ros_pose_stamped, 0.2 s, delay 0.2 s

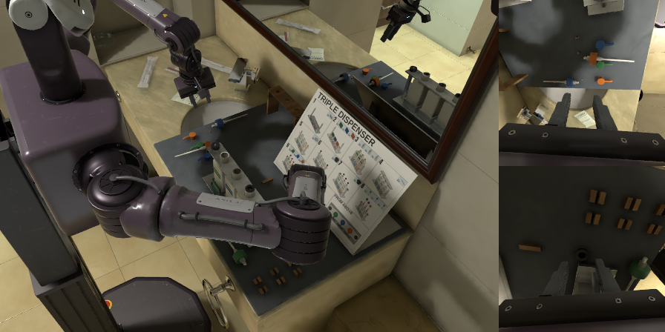R 456 -188 74, -6 20 -98, -97 -26 0, 42. L 440 277 230, 23 19 -95, -96 19 -20, 34. Base. Camera 31 -716 1080, 35 58 -73, 87 -50 1
right_pose: {position: {x: 0.4558, y: -0.1883, z: 0.0740}, orientation: {x: -0.789, y: 0.605, z: 0.084, w: 0.063}}
right_gripper: {position: 0.0422}
left_pose: {position: {x: 0.4397, y: 0.2766, z: 0.2304}, orientation: {x: -0.635, y: 0.757, z: -0.001, w: 0.154}}
left_gripper: {position: 0.0345}
base: {forward: 0.0000, left: 0.0000, turn_left: 0.000}

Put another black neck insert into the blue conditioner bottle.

right_pose: {position: {x: 0.4535, y: -0.1796, z: 0.0399}, orientation: {x: -0.789, y: 0.605, z: 0.083, w: 0.063}}
left_pose: {position: {x: 0.4398, y: 0.2766, z: 0.2303}, orientation: {x: -0.635, y: 0.757, z: -0.001, w: 0.154}}
base: {forward: 0.0001, left: 0.0001, turn_left: 0.000}
